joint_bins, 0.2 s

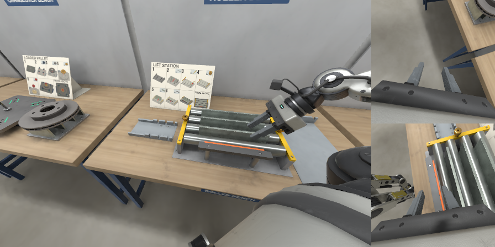R joints 58 125 -72 128 -50 51 -63, 269 -383 210, 35 44 -83, 78 -62 0, 45. L joints 76 112 -74 134 -109 66 51, 339 454 231, 50 21 -84, 38 -93 0, 46. Torso joints 432. Base. Head -28 42. Camera 114 -39 508, 66 -35 -67, -47 -88 0

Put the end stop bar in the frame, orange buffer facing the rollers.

137 140 136 121 140 150 121 104 128 128 128 128 128 128 128 107 128 128 128 128 128 128
